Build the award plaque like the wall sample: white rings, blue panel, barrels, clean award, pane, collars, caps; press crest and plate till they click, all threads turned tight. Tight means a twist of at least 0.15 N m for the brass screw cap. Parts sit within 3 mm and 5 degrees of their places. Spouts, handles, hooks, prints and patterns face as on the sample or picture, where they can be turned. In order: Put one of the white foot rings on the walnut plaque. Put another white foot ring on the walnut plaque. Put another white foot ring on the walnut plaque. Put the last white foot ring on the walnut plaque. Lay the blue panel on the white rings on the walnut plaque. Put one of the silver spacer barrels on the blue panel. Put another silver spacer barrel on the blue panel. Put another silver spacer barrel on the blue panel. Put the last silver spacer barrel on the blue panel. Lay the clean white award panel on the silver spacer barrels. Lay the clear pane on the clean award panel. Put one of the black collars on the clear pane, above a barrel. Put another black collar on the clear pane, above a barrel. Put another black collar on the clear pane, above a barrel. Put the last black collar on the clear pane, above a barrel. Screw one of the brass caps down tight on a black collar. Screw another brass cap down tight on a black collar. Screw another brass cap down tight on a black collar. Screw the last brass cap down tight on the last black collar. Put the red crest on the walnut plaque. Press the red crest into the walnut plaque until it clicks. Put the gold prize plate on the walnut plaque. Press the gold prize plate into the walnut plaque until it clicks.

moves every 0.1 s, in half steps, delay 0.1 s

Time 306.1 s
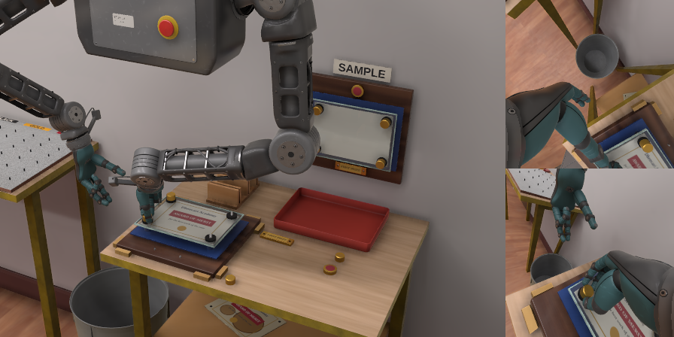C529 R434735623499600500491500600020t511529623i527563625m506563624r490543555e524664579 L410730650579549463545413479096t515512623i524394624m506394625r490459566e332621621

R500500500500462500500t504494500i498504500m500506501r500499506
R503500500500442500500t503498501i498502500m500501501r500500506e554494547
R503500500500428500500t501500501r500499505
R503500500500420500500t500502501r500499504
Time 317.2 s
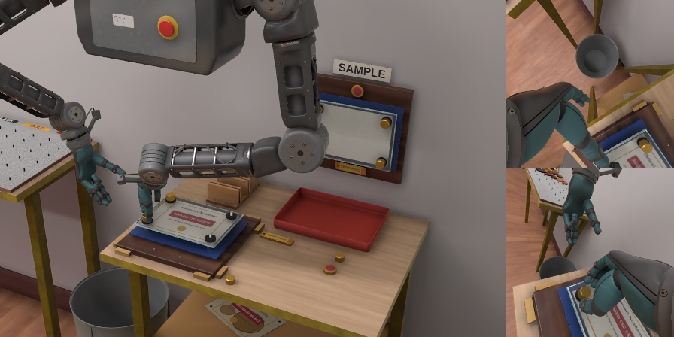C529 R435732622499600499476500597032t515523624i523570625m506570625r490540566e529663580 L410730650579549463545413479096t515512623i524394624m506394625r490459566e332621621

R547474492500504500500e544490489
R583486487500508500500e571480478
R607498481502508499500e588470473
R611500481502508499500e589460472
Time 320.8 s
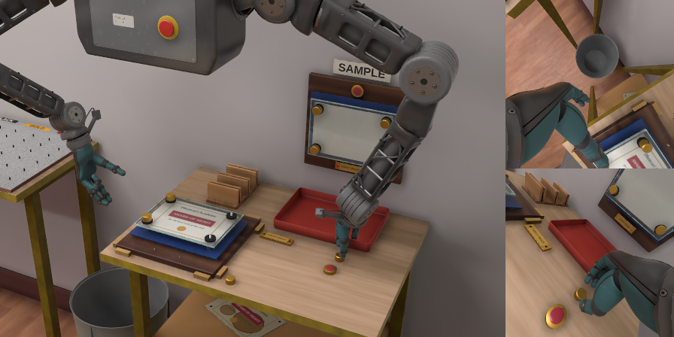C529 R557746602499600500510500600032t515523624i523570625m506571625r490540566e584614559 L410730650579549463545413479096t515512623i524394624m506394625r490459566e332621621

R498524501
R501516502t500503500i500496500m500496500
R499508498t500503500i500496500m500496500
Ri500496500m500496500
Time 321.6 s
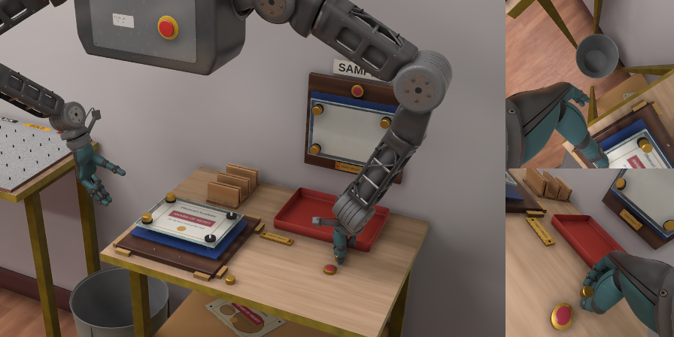C529 R556751602500600500510500600020t515527624i524562625m506562625r490540566e583619561 L410730650579549463545413479096t515512623i524394624m506394625r490459566e332621621

Rt500504499i500499499m500499499
R499502498t500509498i499498499m500497498r500501498
R498494497t500514497i499497499m500495498r500500497
R493484500500496500500i499496499m500495498r500500497
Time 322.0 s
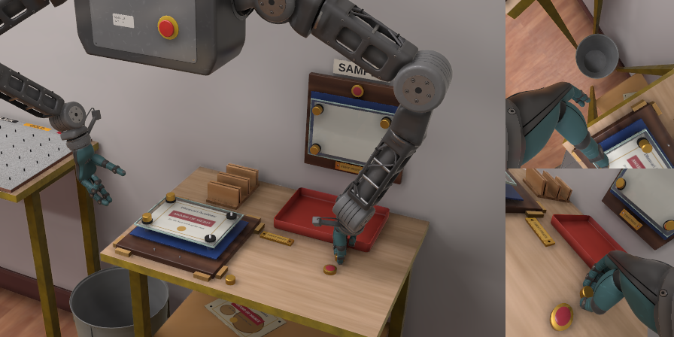C529 R556751602500600500510500600018t515527624i524561625m506560625r490540565e583619561 L410730650579549463545413479096t515512623i524394624m506394625r490459566e332621621

R478470501500490500500t500510497i499494498r500500497
R458456502500480500500t500507499i499495499m499496499r500500497
R437442503500472500500r500500497
R422432504500466500500r500501497
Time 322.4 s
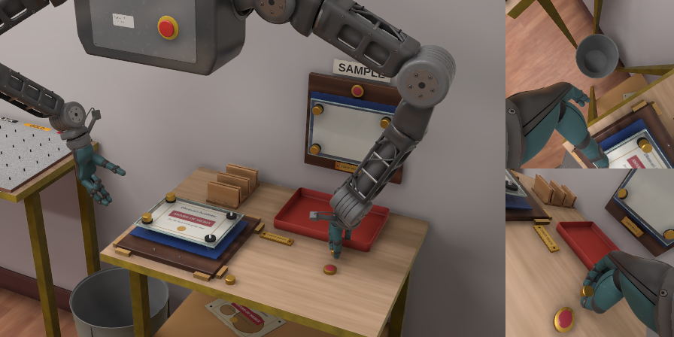C529 R552745602500600500503500600017t515529624i523561625m506560625r490540561e584615560 L410730650579549463545413479096t515512623i524394624m506394625r490459566e332621621

R415430504500462500500t501510497m500495498r500501497
R412438504500460500500t501511497i500495498
R406452506501462502500t501512497r500501498
R401468505501462502500t501511497i499494498
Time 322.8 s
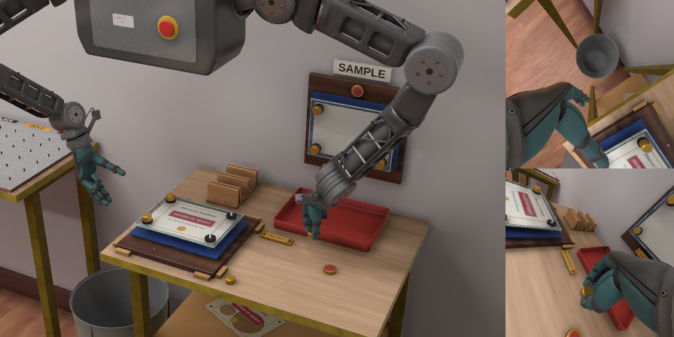C529 R536732603501600500478501598017t515529624i523561626m506560625r490541557e586608558 L410730650579549463544413479096t515512623i524394624m506394625r490459566e332621621

R392484504498462501500r500501499
R390494504498460501500r500501499e491548527
R386498506500462500500t500508498i499496499
R389500507500462500500m500496498
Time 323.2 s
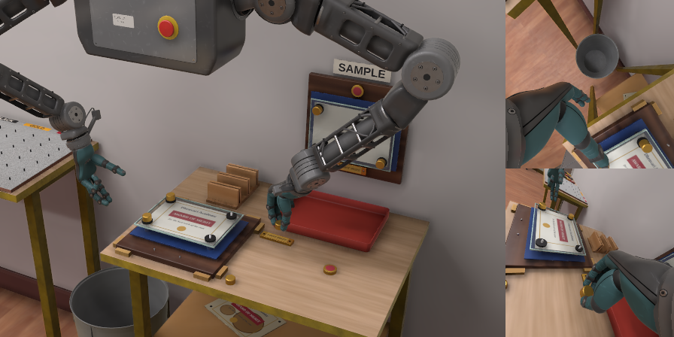C529 R515728603500600499453501588017t515529624i523561625m506560625r490543556e585613560 L410730650579549463545413479096t515512623i524394624m506394625r490459566e332621621

R387500503500462500500
R390500504500460500500
R392500504500462500500t500508498e475566567
R402500504498466501500m500497499e473560571
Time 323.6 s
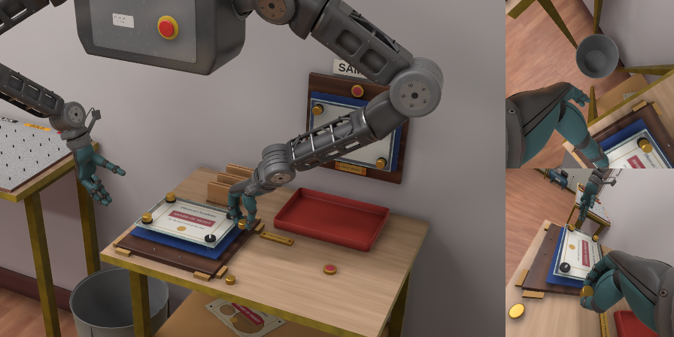C529 R493728604500600500432500573017t515529624i523561626m506560625r490543555e581626568 L410730650579549463545413479096t515512623i524394624m506394625r490459566e332621621

R427500503500474500500i500495498m500496499e477546558
R453500501500484500500
R479500499500492500500i500496499
Rr500500501
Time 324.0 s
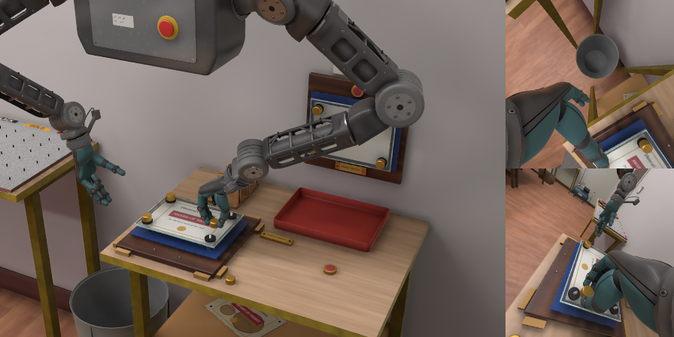C529 R477728604501600500419501559017t515529624i524561625m506560625r490543555e577636580 L410730650579549463545413479096t515512623i524394624m506394625r490459566e332621621

Ri499496499
hold
hold
hold
hold
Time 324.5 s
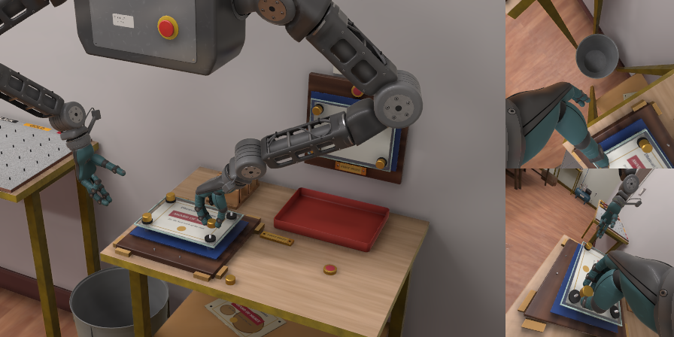C529 R477728604500600500418501558017t515529624i524561625m506560625r490543556e576636580 L410730650579549463545413479096t515512623i524394624m506394625r490459566e332621621

R502502499
hold
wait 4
R496510498
R492518493499500498500t501509498i499495498m500496498
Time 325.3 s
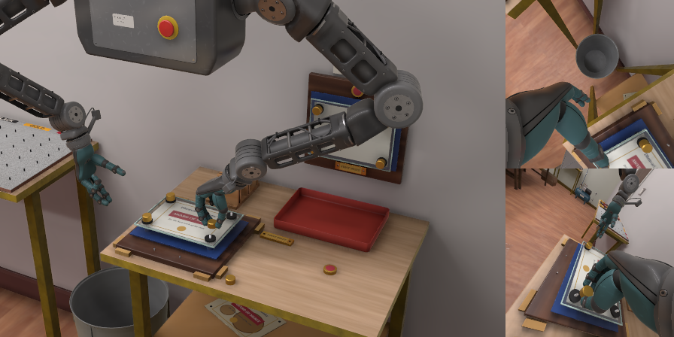C529 R477728604500600500419501558017t515529624i524561625m506560625r490543556e576636580 L410730650579549463545413479096t515512623i524394624m506394625r490459566e332621621

R492520493
R495516496499500498500r500500499
R499514498t501510498
R499512498
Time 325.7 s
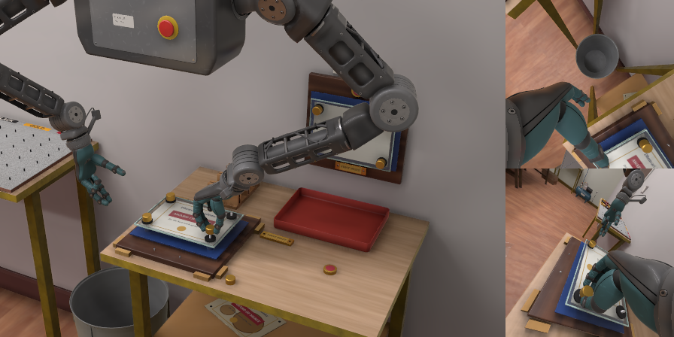C529 R476732603501600499419502558017t515528624i524561625m506560625r490543556e574638580 L410730650579549463545413479096t515512623i524394624m506394625r490459566e332621621

R500510500
R500510500501500502500
R500510500
R500510500501504504500
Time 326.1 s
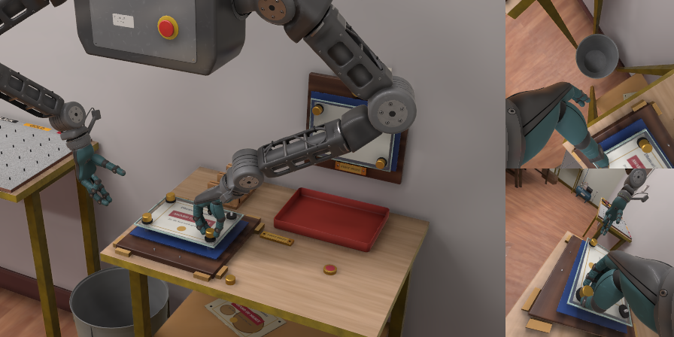C529 R476734603501600499419501558017t515529625i524561625m506560625r490543555e573639580 L410730650579549463545413479096t515512623i524394624m506394625r490459566e332621621

R500506500500522503500
R500502500500548500500
R499502498500580500500t502512497i499495499m500496499e458518422
R499502498502604499500t502513496i499494498m500495498
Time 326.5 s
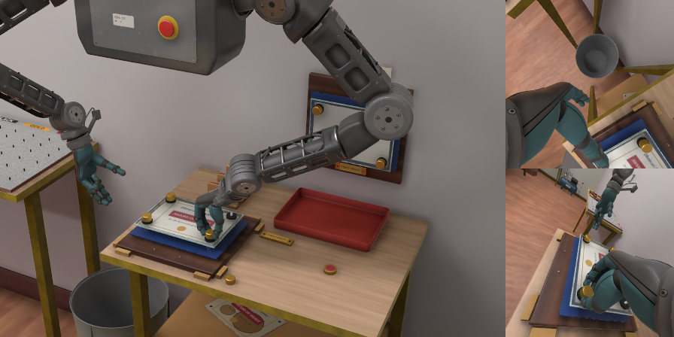C529 R476735603500600499433501574016t515529624i524561625m506559625r490543555e571640574 L410730650579549463545413479096t515512623i524394624m506394625r490459566e332621621

R497502500502618499500t503514496i499493498
R497502500502622499500e409540436
R496500501500622500500
R496500501500620500500
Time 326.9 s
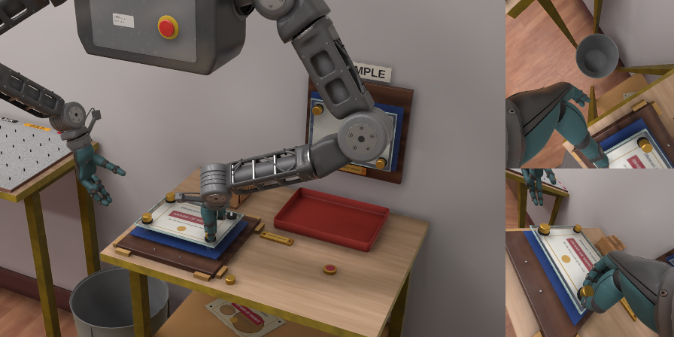C529 R476735603499600499506501600016t514529624i524560625m507559625r490543555e557646559 L410730650579549463545413479096t515512623i524394624m506394625r490459566e332621621

R494500502500620497500e382536464
R494500502500620497500
R494500502499622498500
R495500504500622500500e379516487
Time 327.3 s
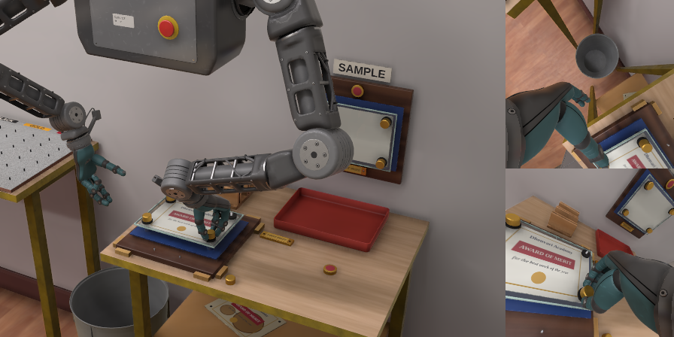C529 R476735603500600499577501564016t514529624i524560625m507560625r490543555e536653551 L410730650579549463545413479096t515512623i524394624m506394625r490459566e332621621

R494500505500622500500
R494500505500616500500t505514496m499494498e373494489
R495500504499598498500e390488491
R495500504499572498500
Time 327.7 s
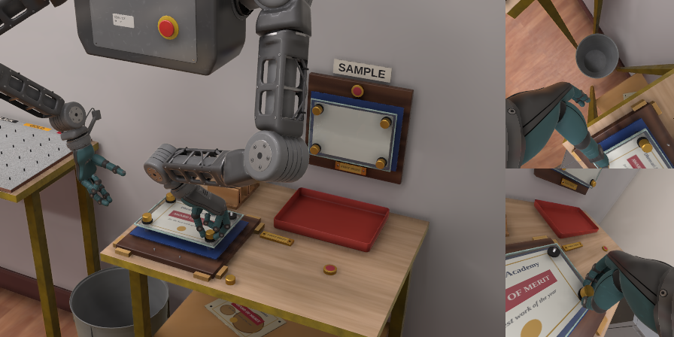C529 R476735603499600499599501488016t514530624i524561625m506560625r490543555e512654547 L410730650579549463544413479096t515512623i524394624m506394625r490459566e332621621

R496500505500540500500
R498500507500516500500
hold
R498500507
